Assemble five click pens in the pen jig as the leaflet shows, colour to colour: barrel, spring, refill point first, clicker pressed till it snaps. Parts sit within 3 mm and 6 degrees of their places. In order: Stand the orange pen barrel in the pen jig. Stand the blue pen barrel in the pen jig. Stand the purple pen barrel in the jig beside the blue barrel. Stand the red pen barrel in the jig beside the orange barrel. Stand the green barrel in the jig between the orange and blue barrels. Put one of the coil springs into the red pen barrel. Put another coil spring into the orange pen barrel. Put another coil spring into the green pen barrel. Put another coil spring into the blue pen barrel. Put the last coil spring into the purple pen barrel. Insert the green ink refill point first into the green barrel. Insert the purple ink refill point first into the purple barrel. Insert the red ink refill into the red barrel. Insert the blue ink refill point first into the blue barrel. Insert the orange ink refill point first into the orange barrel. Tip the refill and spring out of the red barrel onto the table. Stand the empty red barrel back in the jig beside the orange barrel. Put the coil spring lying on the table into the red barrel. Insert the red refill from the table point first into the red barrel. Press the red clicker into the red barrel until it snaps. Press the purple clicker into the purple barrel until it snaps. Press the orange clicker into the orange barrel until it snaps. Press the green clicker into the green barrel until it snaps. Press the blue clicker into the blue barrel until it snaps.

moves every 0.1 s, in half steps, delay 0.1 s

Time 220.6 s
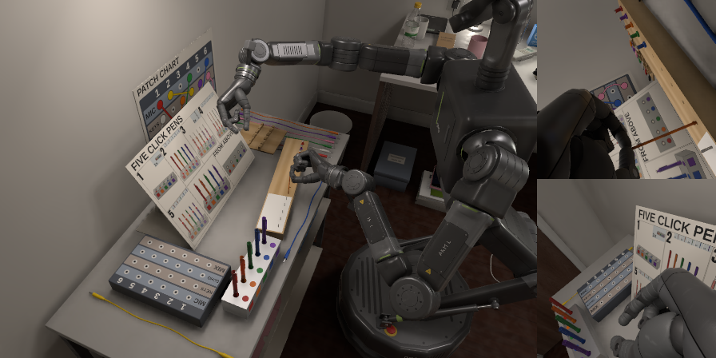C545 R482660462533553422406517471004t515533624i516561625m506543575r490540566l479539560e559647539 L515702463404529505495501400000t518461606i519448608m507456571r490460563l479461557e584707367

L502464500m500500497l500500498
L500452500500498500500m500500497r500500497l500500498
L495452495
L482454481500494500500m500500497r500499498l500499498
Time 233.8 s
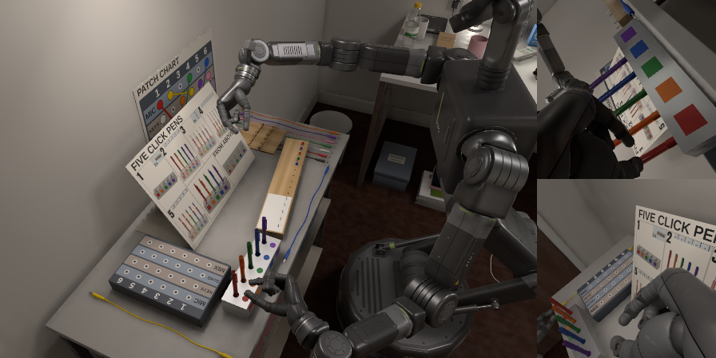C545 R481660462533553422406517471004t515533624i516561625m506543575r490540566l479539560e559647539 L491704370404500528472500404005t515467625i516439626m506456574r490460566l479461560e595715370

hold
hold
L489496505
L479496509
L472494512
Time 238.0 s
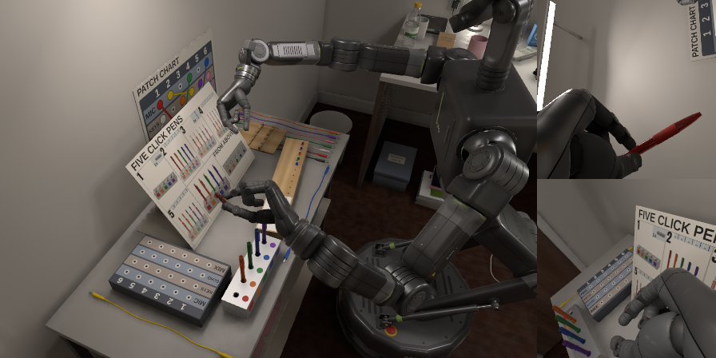C545 R481660462533553422406517471004t515533624i516561625m506543575r490540566l479539560e559647539 L482640381401507509497558419000t515463625i516444626m506456567r490458559l478459553e576705372

L502446533541502496500
L502452533539502495500
L500458530539502497500
L498462528539504497500
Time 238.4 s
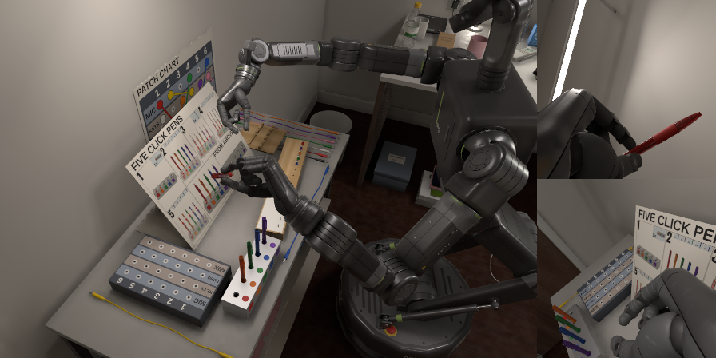C545 R481660462533553422406517471004t515533624i516561625m506543575r490540566l479539560e559647539 L481630387401508512499578438000t515463625i516444626m506456567r490458559l478459553e572704378

L496468528541506498500
L496474528541506496500
L493480525539504497500
L491484523539504497500
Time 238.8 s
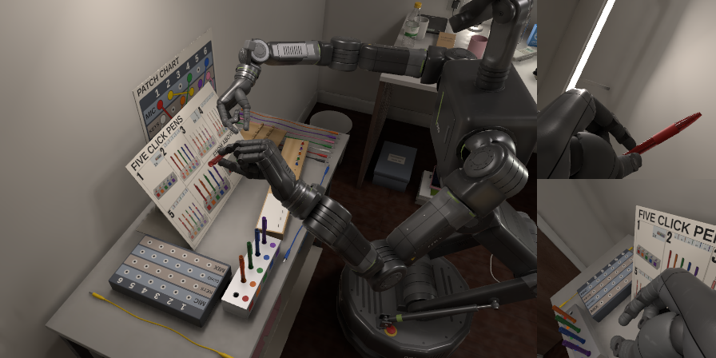C545 R481660462533553422406517471004t515533624i516561625m506543575r490540566l479539560e559647539 L480624392402507517500592462000t515463625i516444626m506456567r490458559l478459553e568705388

L487488522539506497500
L485494520538506499500e494504542
L479500519534506499500e501506522
L477506517528504500500e503506510
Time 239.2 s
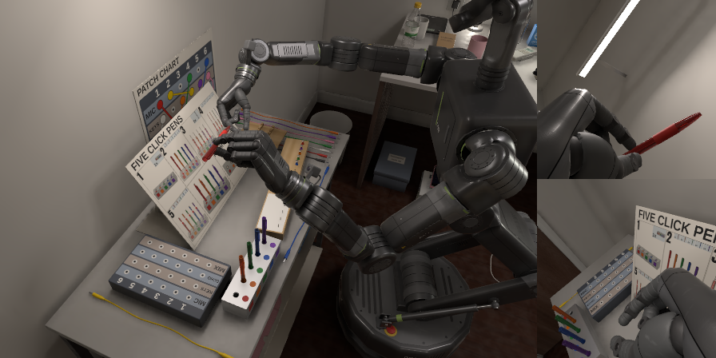C545 R481660462533553422406517471004t515533624i516561625m506543575r490540566l479539560e559647539 L477621397403503522501599488000t515463625i516444626m506456567r490458559l478459553e565706399

L480504513520502499500e501502508
L485504510514502500500e501502504
L493500507e500500502
L499500504502500500500
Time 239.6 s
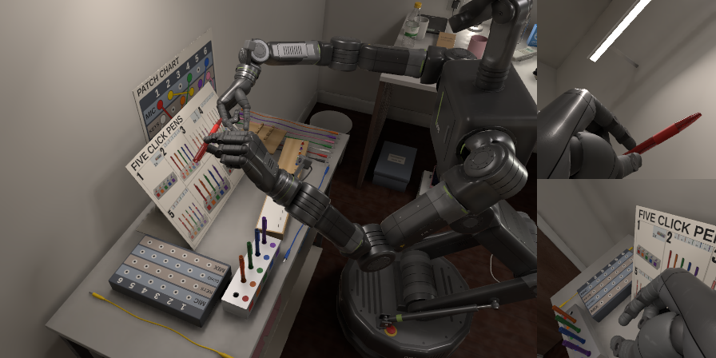C545 R481660462533553422406517471004t515533624i516561625m506543575r490540566l479539560e559647539 L473623399403501525501600503000t515463625i516444626m506456567r490458559l478459553e566706401

hold
L504496501
hold
L512482498503500508500e505500476
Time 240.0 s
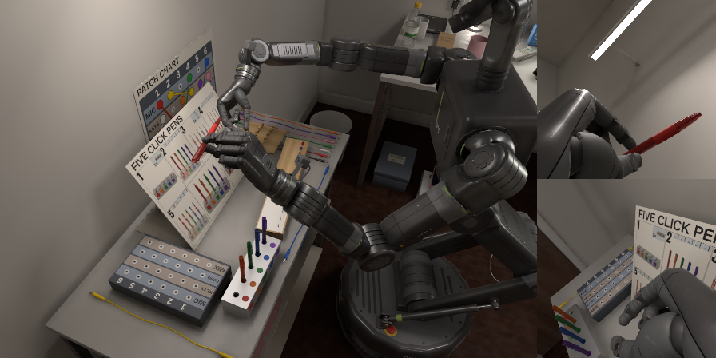C545 R482660462533553422406517471004t515533624i516561625m506543575r490540566l479539560e559647539 L472623400403500525501600504000t515463625i516444626m506456567r490458559l478459553e566707401

L529460494507500525500
L540448489509498536500
L538452489510498532500e509500461
L534458490508498527500e493500521
